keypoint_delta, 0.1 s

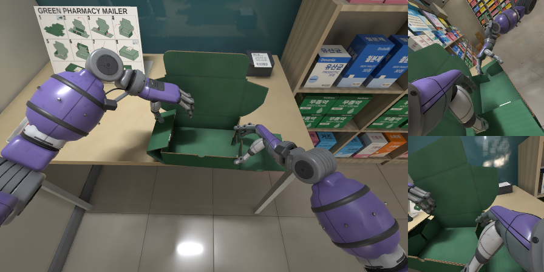R 107 474 315, -74 66 15, 16 -5 99, 96, tips 15 -19 119, 23 104 125, 4 102 126, -12 97 121. L -88 410 370, 15 99 7, -98 16 -12, 74, tips 15 -2 124, 21 -91 125, 4 -92 125, -13 -92 122. Base. Head 0 54. Camera 546, 0 81 59, 100 0 0

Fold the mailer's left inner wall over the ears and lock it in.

R500503501500500498500504498t500501500i498497501m500500500r500501500 L439503506536506497538475498t500501500i500500500m500500500r500500500 B500500500 E501500
